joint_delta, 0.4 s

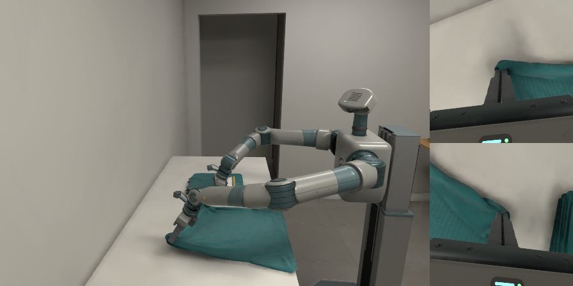R joints 90 20 -104 83 -112 60 -120, 782 -53 49, 44 10 -89, 21 -98 0, 2. L joints 91 37 -106 64 86 -47 22, 874 331 63, 50 -9 -86, -18 -98 0, 4. Torso joints 656. Base. Camera 519 1470 819, 14 -95 -27, -99 -14 -1

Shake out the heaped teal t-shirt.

R487482499455521497467512 L481480509457513501471496
